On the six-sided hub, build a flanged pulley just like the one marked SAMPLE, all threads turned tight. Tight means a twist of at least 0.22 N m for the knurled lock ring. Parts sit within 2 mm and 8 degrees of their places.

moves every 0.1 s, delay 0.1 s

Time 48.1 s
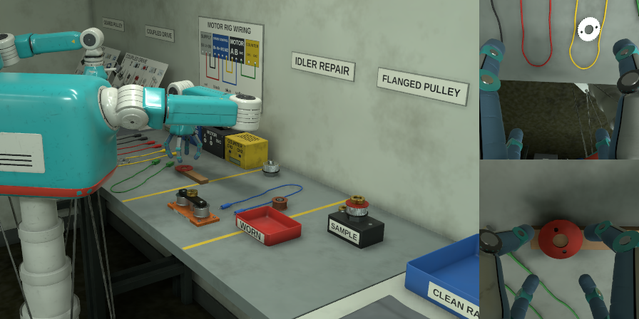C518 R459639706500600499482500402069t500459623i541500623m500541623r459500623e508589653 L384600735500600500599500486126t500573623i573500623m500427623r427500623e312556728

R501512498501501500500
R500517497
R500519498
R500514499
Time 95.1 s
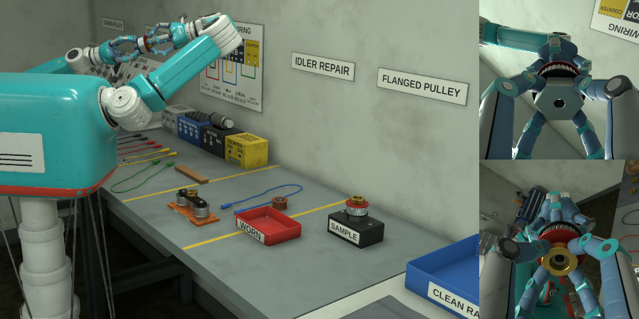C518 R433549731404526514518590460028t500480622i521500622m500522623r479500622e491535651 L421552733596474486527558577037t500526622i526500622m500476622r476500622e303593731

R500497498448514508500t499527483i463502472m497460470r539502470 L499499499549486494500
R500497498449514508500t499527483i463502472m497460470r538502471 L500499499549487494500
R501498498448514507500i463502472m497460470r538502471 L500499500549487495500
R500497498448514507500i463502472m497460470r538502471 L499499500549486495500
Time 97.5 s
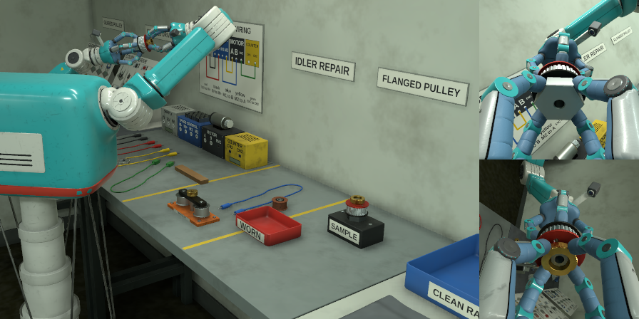C518 R433549731404526514498447585028t500479622i521500622m500521623r479500622e487530651 L421553733596474487480477405037t500526622i526500622m500476622r476500622e314610723

R500498498487503502500t499527483i464502472m497461470r538502471 L499498499513496499500
R500498498487503502500t499527483i464502472m497461470r538502471 L499499499513496498500
R500498498487504502500t499527483i464502472m497461470r538502471 L499499499513496498500
R501497498486504502500t499527483i464502472m497461470r538502471 L499498499512497499500
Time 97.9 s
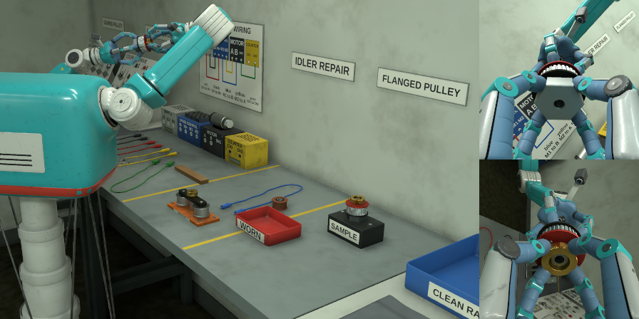C518 R433549731404526514504465594028t500479622i521500622m500521623r479500622e486529651 L421553733596474487486497401037t500526622i526500622m500476622r476500622e314610723

R501497498486504502500t499527483i464502472m497460469r538502470 L499498499513497499500
R500497499487504502500t499527483i464502472m497460469r539502470 L499498500513496498500
R500498499488503502500t499527483i464502472m497460469r538502470 L499499499512496498500
R501498498492502501500t499527483i464502472m497460469r538502471 L499499499507498499500
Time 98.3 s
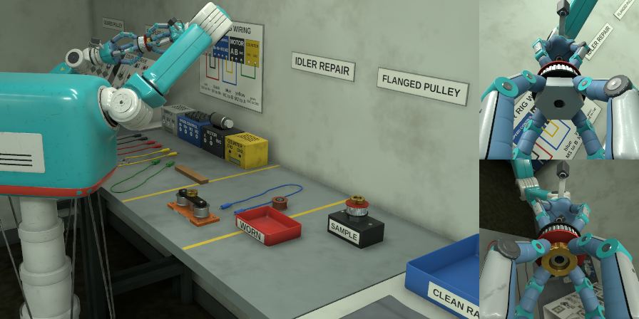C518 R433549731404526514510485598028t500479622i521500622m500521623r479500622e484528652 L421553733596473487491516402037t500526622i526500622m500476622r476500622e314610723

Rt499527483i464502472m497460469r538502471 L499498499503499500500
Rt499527483i464502472m497460469r538502470 L499498499
Rt499527483i464502472m497460469r539502470
Rt499527483i464502472m497460469r539502470 Lt500478489i469501483m499531482r530501483
Rt499527483i464502472m497460469r538502471 L499498499499500500500t500492497i488500496m500512496r511500496
Rt499527483i464502472m497460469r538502471 L499498499498500500500t500501500i501500500m500499500r499500500
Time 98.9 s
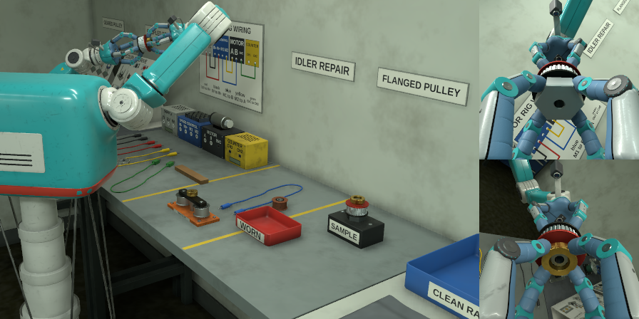C518 R433549731404526514511488599028t500479622i521500622m500521623r479500622e484528651 L421553733596474487491518402037t500526622i526500622m500475623r475500622e314610723

Rt499527483i464502472m497460469r539502470 L499498499496501501500t500502500i502500500m500498500r499500500
R500497499502499500500t499527483i464502472m497460469r539502470 L499499499493502501500t500503500i503500500m500497500r498500500
R500498499512497499500t499527483i464502472m497460469r539502470 L499499499486504502500t500503500i503500500m500497500r497500500
R500498498524494498500t499527483i464502472m497460469r538502471 L499498498477506503500t500508500i508500500m500490500r490500500
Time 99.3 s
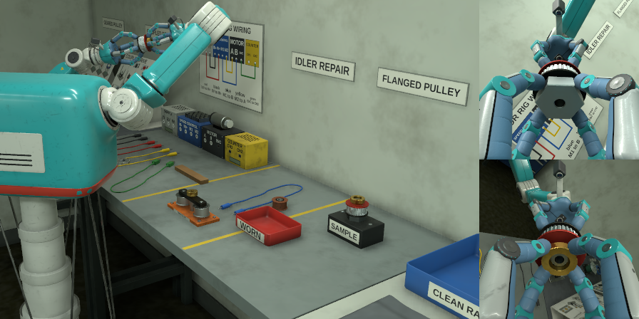C518 R433549731404526513509484598028t500479622i521500622m500521623r479500622e485528651 L421553733596474487489509401045t500530622i529500623m500472623r473500623e314610723

R500498498536490496500t499527483i464502472m497460469r538502471 L500498498466509504500t500509500m500490499r491500500
R499497498543487494500t499527483i464502472m497461469r538502471e508510501 L500498498459511505500t500505500m500493499
R499497499539489495500t499527483i464502472m497461469r539502470 L500499498463510504500i503500500m500497500r497500500
R500498499530492497500t499527483i464502472m497461469r539502470 L500499498472508503500t500499500
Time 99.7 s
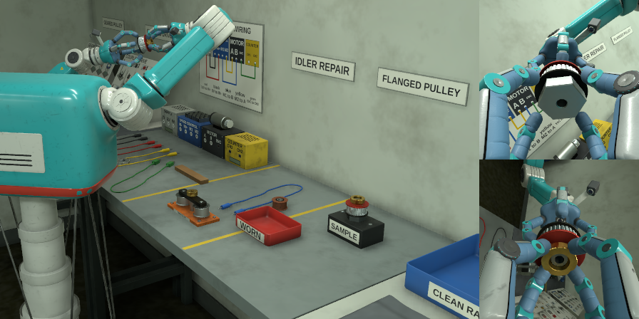C518 R433549731404526513493435576028t500479622i521500622m500521623r479500622e488532651 L421553733596474487477459412062t500538622i536500623m500463622r464500623e313609724

R500498498517495499500t499527483i464502472m497461469r539502470 L500498498484505502500t500499501
Rt499527483i464502472m497461469r539502470
Rt499527483i464502472m497461469r539502470 L499499499
Rt499527483i464502472m497461469r539502470
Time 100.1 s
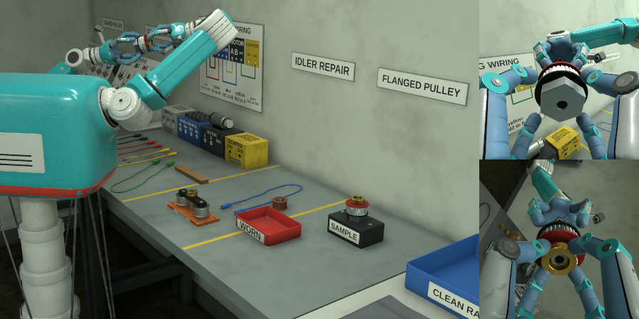C518 R434549731404526513487421560028t500479622i521500622m500521623r479500622e488533651 L421553733596474487473441424062t500537623i537500623m500462623r463500623e313608724

R500497499500500500500t499527483i464502472m497461469r539502470
Rt499527483i464502472m497461469r539502470
Rt499527483i464502472m497461469r539502470 L500498498t500495499i496500500m500505500r505500500
Rt499527483i464502472m497461469r539502470 L500499497
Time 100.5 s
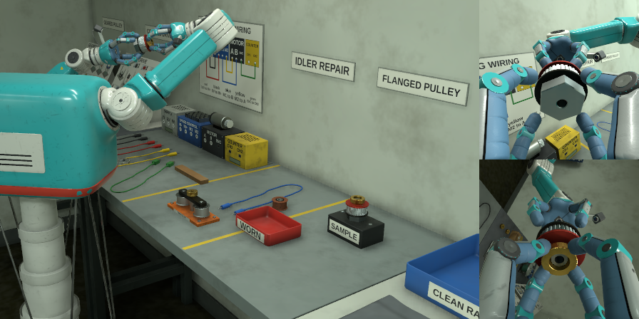C518 R434549731404526513487421560028t500479622i521500622m500521623r479500622e488532652 L421553733596474487473441424061t500537623i537500623m500462623r463500623e313609724

Rt499527483i464502472m497461469r539502470 L500499496t500495500i496500500m500505500
Rt499527483i464502472m497461469r539502470 L500499497t500496500i496500500m500505500r504500500
Rt499527483i464502472m497461469r539502470 Lt500496500i496500500m500505500r504500500
Rt499527483i464502472m497460469r539502470 Lt500496500i496500500m500505500r504500500
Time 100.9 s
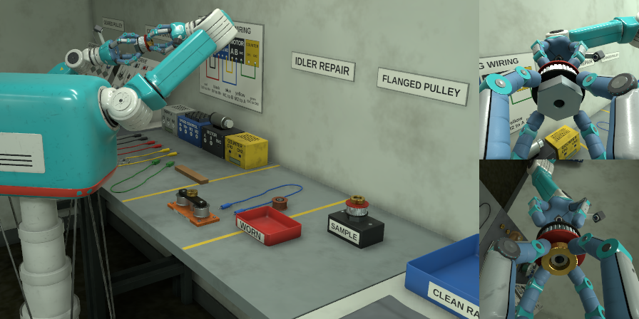C518 R434549731404526513487421560028t500479622i521500622m500521623r479500622e488532652 L421553732596474487473441423049t500531623i532500623m500469623r469500623e313609724

Rt499527483i464502472m497460469r539502470 Lt500496500i496500500m500505500r504500500
Rt499527483i464502472m497461469r539502470 Lt500496500i496500500m500505500r504500500
Rt499527483i464502472m497461469r539502470 Lt500498500i501500500m500505500r504500500
Rt499527483i464502472m497461469r539502470 Lt500495499i493500498m500507498r507500498
R499498499499500501500t499527483i464502472m497460469r539502470 L500498499502499500500t500483493i476500490m500523489r523500490
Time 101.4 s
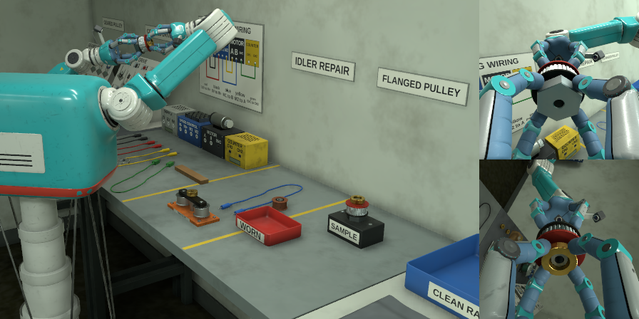C518 R434549731404526513487421560028t500479622i521500622m500521623r479500622e488532651 L421553732596474487473441423039t500527623i529500623m500474623r473500623e313609724

R499498499498501501500t499527483i464502472m497460469r539502470 L500498499505498499500t500473485i462500477m500536476r536500477
R500498498496501501500t499527483i464502472m497460469r539502470 L499499499509498499500t500471482i460500474m500539472r539500473
R500497498494502501500t499527483i464502472m497460469r539502470 L500499498512497498500
R500497498492502501500t499527483i464502472m497460469r539502470 L500498499514496498500t500472483r538500474
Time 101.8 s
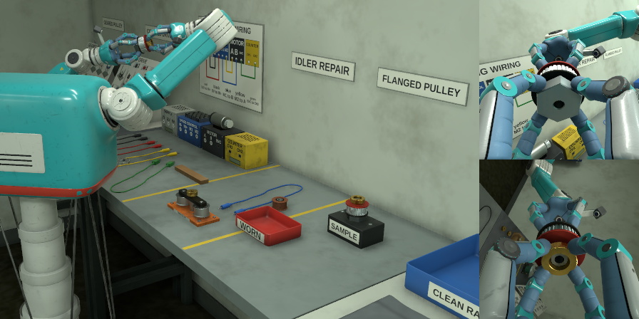C518 R433549731404526513489425565028t500479622i521500622m500521623r479500622e488532651 L421553732596474487475452416036t500525622i527500622m500476622r475500622e313609724

R500498498492502502500t499527483i464502473m497460469r538502471 L499499499515496498500
R500498499493502502500t499527483i464502473m497460469r538502471 L499499499514496499500
R500497499494502501500t499527483i464502472m497460469r538502470 L499499499511497499500
Rt499527483i464502472m497460469r539502470 L499498498507498499500
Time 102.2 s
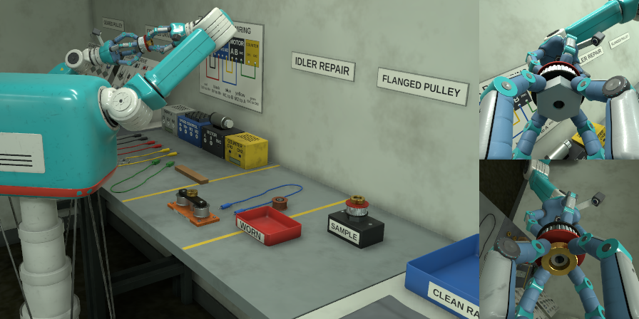C518 R433549731404526513491432573028t500479622i521500622m500521623r479500622e487531652 L421553732596474487479469407036t500525622i526500622m500476622r475500622e313609724

Rt499527483i464502473m497460469r538502471
R501498498499500501500t499527483i464502473m497460469r538502471 L500499498502500500500
Rt499527483i464502473m497460469r539502471 L500499499
Rt499527483i464502472m497460469r539502470
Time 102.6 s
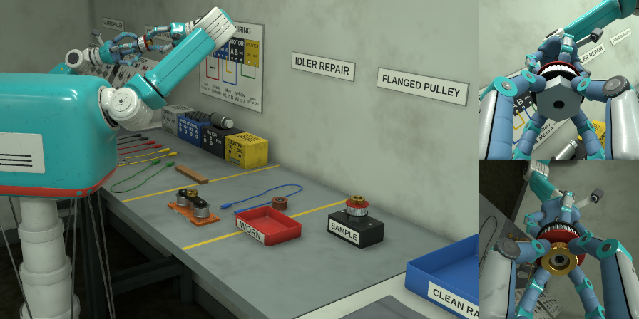C518 R433549731404526513492433573028t500479622i521500622m500521623r479500622e487531651 L421553732596474487479472406036t500525622i526500622m500476622r475500622e313609724

R500497499t499527483i464502473m497460469r538502471
R500497499499501501500t499527483i464502473m497460469r538502471 L499498499502499500500
R500497499497501501500t499527483i464502473m497460469r538502471 L499499498505499499500
R500498498496501501500t499527483i464502473m497460469r539502471 L499499498508498499500
R500498498494502501500t499527483i464502473m497460469r539502470 L499499498510497499500
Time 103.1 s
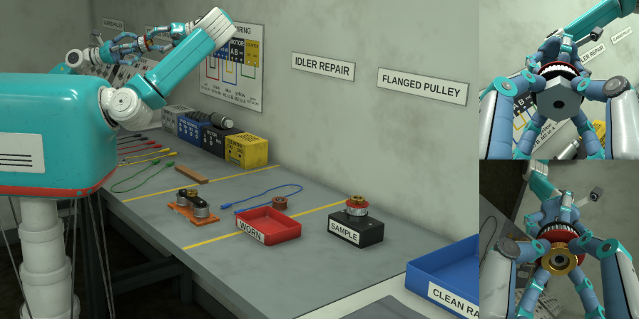C518 R433549731404526513492434575028t500479622i521500622m500521623r479500622e487531651 L421553732595473487480476405036t500525622i526500622m500475622r475500622e313609724

R500497499494502501500t499527483i464502473m497460469r538502471 L499498498511497499500e502503498
R500497499495501501500t499527483i464502473m497460469r538502471 L499498499509498499500
Rt499527483i464502473m497461469r538502471 L499499499506499499500
R500498499498501501500t499527483i464502473m496461469r538502471 L499499499504499499500
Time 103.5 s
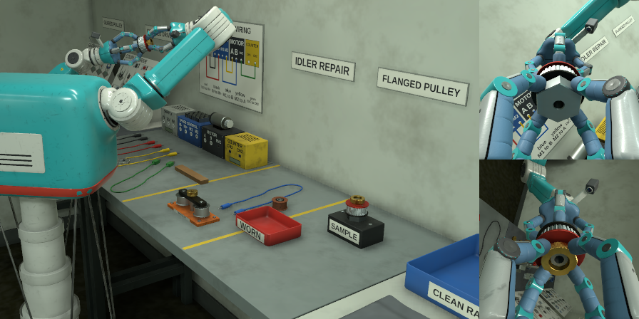C518 R433549731404526513494439579028t500479622i521500622m500521623r479500622e487531652 L421553732596474487483488402036t500525622i526500622m500475622r475500622e314610723

Rt499527483i464502473m496461469r538502471
Rt499527483i464502473m496460469r538502471
Rt499527483i464502473m496460469r538502471
Rt499527483i464502473m496460469r538502471 Lt500485493i478500490m500522489r522500490
Rt499527483i464502473m496460469r538502471 Lt500499500i499500500m500501500r501500500
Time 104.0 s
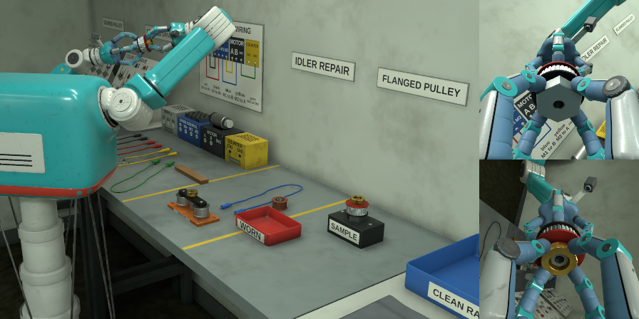C518 R433549731404526513495440580028t500479622i521500622m500521623r479500622e487531651 L421553733596473487483489402036t500525622i526500622m500475622r475500622e314610723

Rt499527483i464502473m496460469r538502471 L498499498t500501500i501500500m500499500r499500500
Rt499527483i464502473m496460469r539502471 L496499498t500502500i502500500m500498500r498500500
Rt499527483i464502473m496460469r539502470 L492501499t500503500i503500500m500498500r497500500
Rt499527483i464502473m496460469r539502470 L484503501t500508500i508500500m500492500r491500500
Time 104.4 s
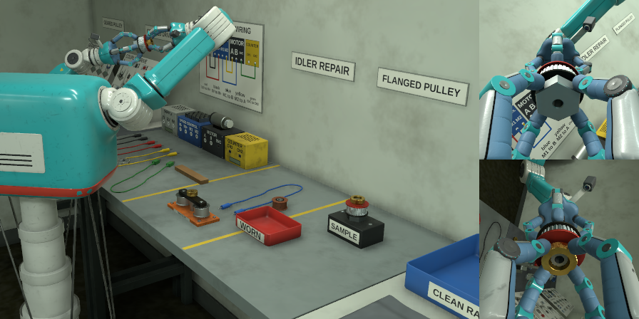C518 R433549731404526513495440580028t500479622i521500622m500521623r479500622e487531651 L420553732596474487484490402043t500528623i529500623m500472623r473500623e313611723

R504500497499500498500t499527483i464502473m496460469r539502470 L475505502t500513500i512500500m500485499r487500500
R512505494500500495500t499527484i464502473m496460469r538502471 L467507502m500488500
R521510490500499491500t499527483i464502473m496460469r538502471 L467508502500500503500t500506500i506500500m500493500r493500500
R530516487500499488500t499527483i464502473m496460469r539502470 L473508502501500509500
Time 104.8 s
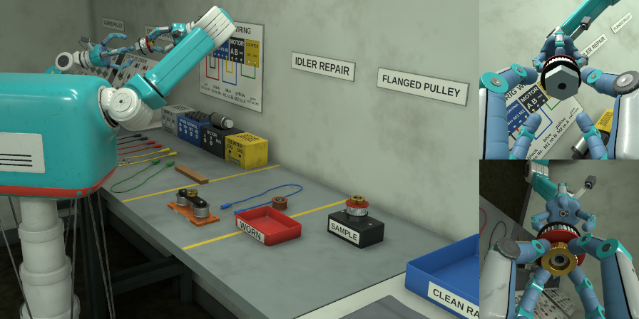C518 R437551730406531513492441580028t500479622i521500622m500521623r479500622e488531650 L408556734596474487484490402067t500540623i540500623m500460623r461500623e302616723

R536519486500499486500t499527483i464502473m496460469r539502470 L472511501502501515500
R539522485499499485500t499527483i464502473m496460469r539502470e510507489 L466514502502501520500
R541524484499499484500t499527484i464502473m496460469r538502471e510507488 L458517503503500522500
R542524483499499485500t499527484i464502473m496460469r538502471 L454520504503500523500
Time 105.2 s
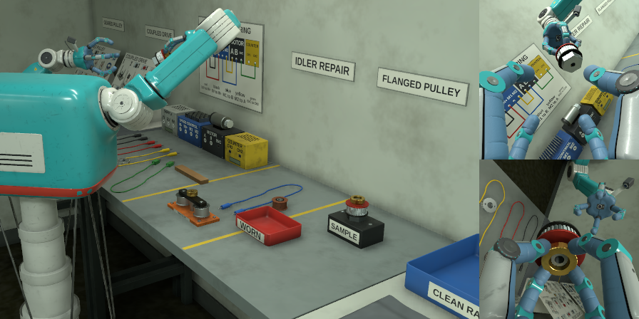C518 R453562724415552511478446581028t500479622i521500622m500521623r479500622e492533645 L394563736599498486486490401069t500541623i541500623m500459623r459500623e284608726

R541523483499499485500t499527483i464502473m496460469r539502470 L452521504503500524500
R541524483499499485500t499527483i464502473m496460469r539502470 L451520504503500524500
R541524483499499485500t499527483i464502473m496460469r539502470 L451520503503501524500
R541524483499499485500t499527483i464502473m496460469r539502470 L452521504503501524500
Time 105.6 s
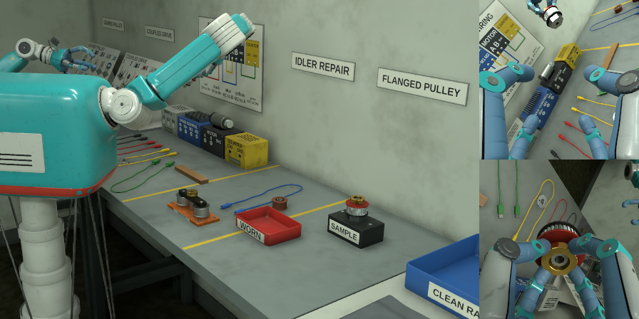C518 R472574716429570509465454582028t500479622i521500622m500521623r479500622e495536640 L373574738593534488490490401069t500541623i541500623m500459623r459500623e267597725

R541523484499499484500t499527483i464502473m496460469r539502470 L452522504503500524500
R541523484499499484500t499527483i464502473m496460469r539502470e508509491 L452522504503500524500r499500500
R541524484499498485500t499527483i464502473m496460469r539502470e509512491 L452521504503500524500
R541525484498498485500t499527483i464502473m496460469r539502470e507510492 L453521504503500524500
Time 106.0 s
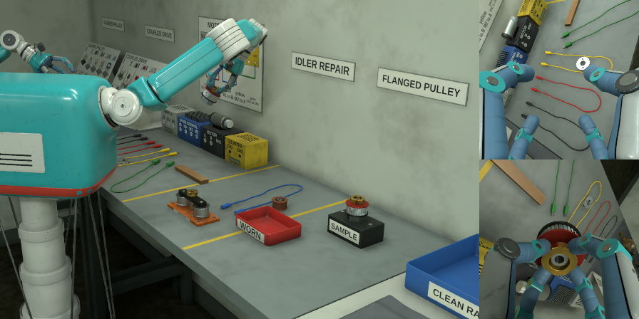C518 R490586710448585507454465582028t500479622i521500622m500521623r479500622e498540636 L352585741575565490493493401069t500541623i541500623m500459623r459500623e255588721

R541524484498499485500t499527483i464502473m496460469r539502470e506509492 L453522504503501524500
R540524484499499485500t499527483i464502473m496460469r539502470e507510490 L452522504503500524500
R539525484499498484500t499527483i464502473m496460469r539502470 L453523504503500524500
R538527484498498484500t499527484i464502473m496460469r539502470 L454524503503500524500
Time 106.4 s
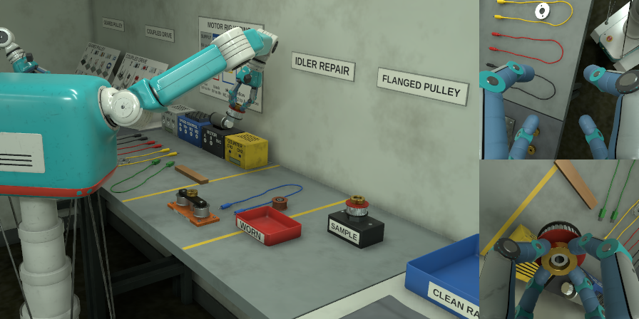C518 R509599703468595504446478581028t500479622i521500622m500521623r479500622e501544632 L330595743547588494495496400069t500541623i541500623m500459623r459500623e247582716

R536530486498499485500t499527483i464502473m496460469r539502469 L459526503503500524500
R533533487498499485500t499527483i464502473m496460469r539502469 L468526502503500524500e497490498
R528538489499498486500t499527483i464502473m496460469r539502469 L479523501502500521500e503485502
R521542492499499489500t499527483i464502473m496460469r539502469e502506498 L491519500502500517500e506485505
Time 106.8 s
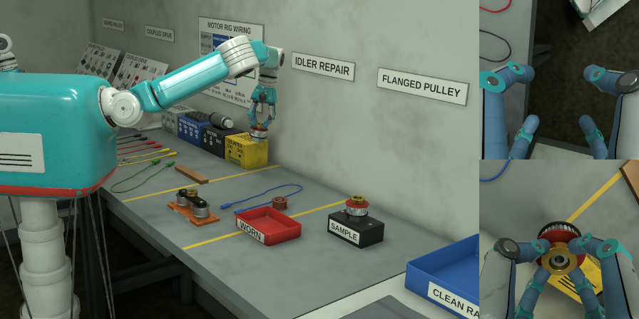C518 R525614697491600501441494581028t500479622i521500622m500521623r479500622e504549630 L314608745513599498496499400069t500541623i541500623m500459623r459500623e245577715

R512542494499499493500t499527484i464502473m496460469r539502470e500502503 L498513500502500511500e507489505
R505537497t499527483i464502473m496460469r539502469e496495518
R500527500500500499500t499527483i464502473m496460469r539502469 L500500499500500501500
R499516501t499527483i464502473m496460469r539502469
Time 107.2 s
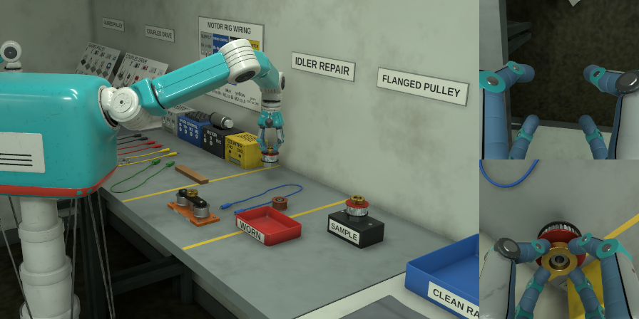C518 R530633695499600499440500580028t500479622i521500622m500521623r479500622e503548636 L312613746500600500496500400069t500541623i541500623m500459623r459500623e247574716

R499508500t499527483i464502473m496460469r539502469
R500502499t499527483i464502473m496460469r539502469
Rt499527483i464502473m496460469r539502469
Rt499527483i464502473m496460469r539502469
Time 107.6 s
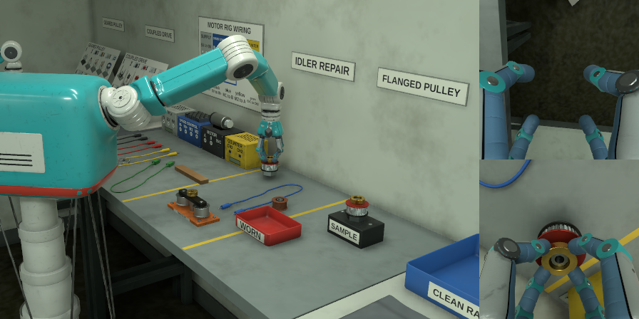C518 R530637695500600500440500580028t500479622i521500622m500521623r479500622e502548638 L312613745499600500496500400069t500541623i541500623m500459623r459500623e247574716

Rt499527483i464502473m496460469r539502469
Rt499527483i464502473m496460469r539502469
Rt499527483i464502473m496460469r539502469
R500499499t499527483i464502473m496460469r539502469
R500502499t499527483i464502473m496460469r539502469
R500502500t499527483i464502473m496460469r539502469
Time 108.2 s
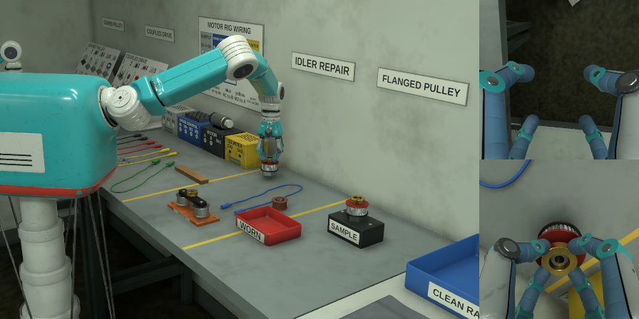C518 R530637695500600500440500580028t500479622i521500622m500521623r479500622e502548638 L312613745500600500496500400069t500541623i541500623m500459623r459500623e247574716

R499502500t499527483i464502473m496460469r539502469
R499501500t499527483i464502473m496460469r539502469
R499502499t499527483i464502473m496460469r539502469
R500502499t499527483i464502473m496460469r539502469
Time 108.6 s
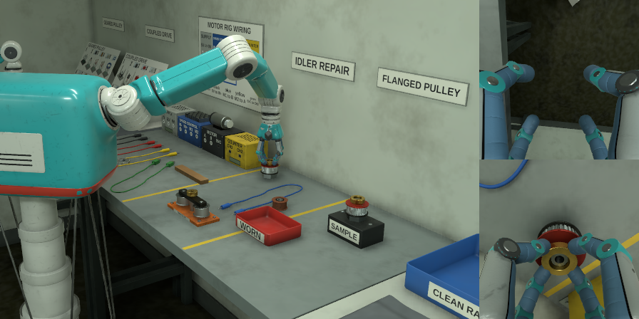C518 R530639695500600500440500580028t500479622i521500622m500521623r479500622e502548640 L312613745500600500496500400069t500541623i541500623m500459623r459500623e247574716

R500497499t499527483i464502473m496460469r539502469
Rt499527484i464502473m496460469r539502470
Rt499527484i464502473m496460469r539502470
Rt499527483i464502473m496460469r539502470
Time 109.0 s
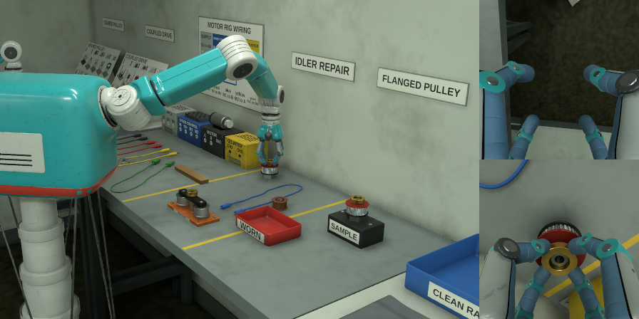C518 R530639695500600500440500580028t500479622i521500622m500521623r479500622e502548639 L312613746499600500496500400069t500541623i541500623m500459623r459500623e247574716

Rt499527483i464502473m496460469r539502470
Rt499527483i464502473m496460469r539502470
R500498500t499518491i474501485m498471483r528501483
Rt500505498i493500497m499492497r508500497
R500497499t500499500i501500500m500501500r499500500
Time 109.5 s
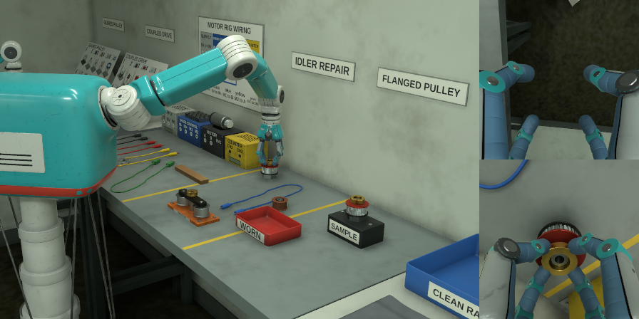C518 R530639695500600500440500580029t500479622i522500622m500521623r479500622e502548640 L312613745500600500496500400069t500541623i541500623m500459623r459500623e247574716

R500496499t500498500i502500500m500502500r498500500
R500493499t500497500i502500500m500503500r497500500
R500486500t500495500i504500500m500505500r495500500
R499477499t500486500i514500500m500514500r486500500
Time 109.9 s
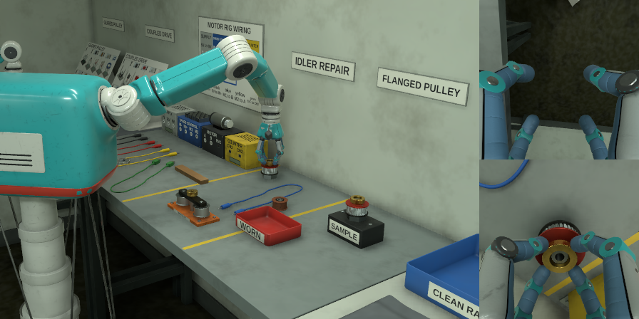C518 R530637695500600500440500580036t500475623i525500622m500525623r476500623e502548638 L312613745500600500496500400069t500541623i541500623m500459623r459500623e247574716

R497467496t500484500i516500501m500516500r484500500e511516469
R492462494r487500500e519540459
R486463490e517552463
R481464487e509540474
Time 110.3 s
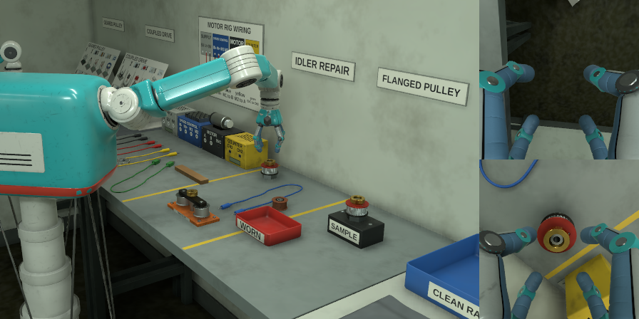C518 R527623694499600500440499580067t500459623i540500623m500540623r461500623e508562623 L312613745500600500496500400069t500541623i541500623m500459623r459500623e247574716

R481466484r498500500e503522480
R482469486500500499500e501512487
R486477489e501510493
R490484492e500504495
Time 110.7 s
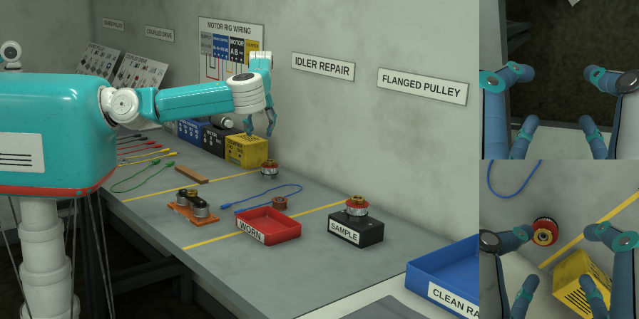C518 R519610688501600501440500580069t500459623i541500623m500541623r459500623e509570617 L312613745500600500496500400069t500541623i541500623m500459623r459500623e247574716

R494491496e500501499
hold
hold
hold
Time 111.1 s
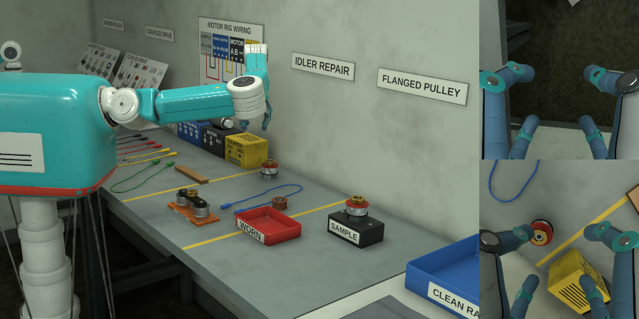C518 R517607686501600500440500580069t500459623i541500623m500541623r459500623e509570617 L312613745500600500496500400069t500541623i541500623m500459623r459500623e247574716

hold
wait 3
R500498499
hold
hold
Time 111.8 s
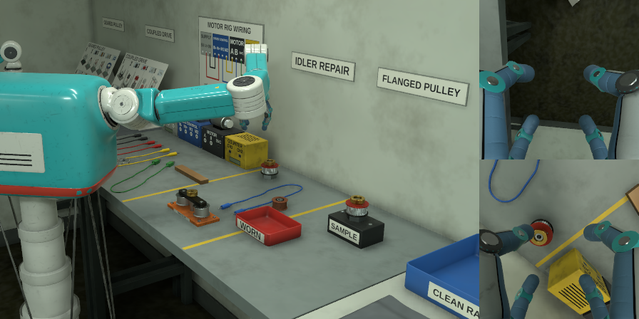C518 R517607686501600500440500580069t500459623i541500623m500541623r459500623e509570617 L312613745500600500496500400069t500541623i541500623m500459623r459500623e247574716

hold
hold
hold
hold
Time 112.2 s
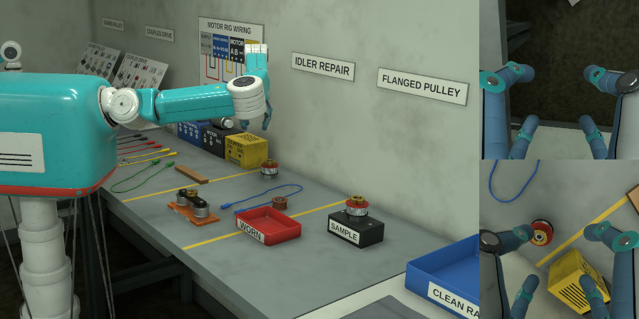C518 R517607686501600500440500580069t500459623i541500623m500541623r459500623e509570617 L312613745500600500496500400069t500541623i541500623m500459623r459500623e247574716

hold
hold
hold
hold
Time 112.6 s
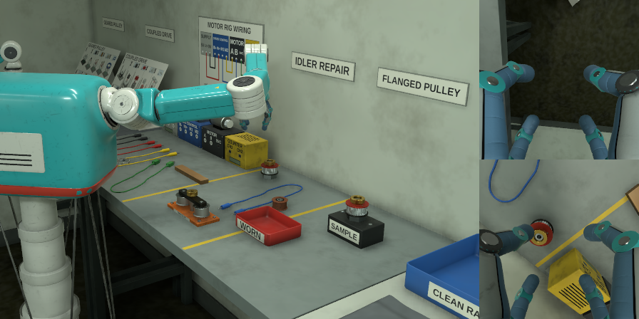C518 R517607686501600500440500580069t500459623i541500623m500541623r459500623e509570617 L312613745500600500496500400069t500541623i541500623m500459623r459500623e247574716

done
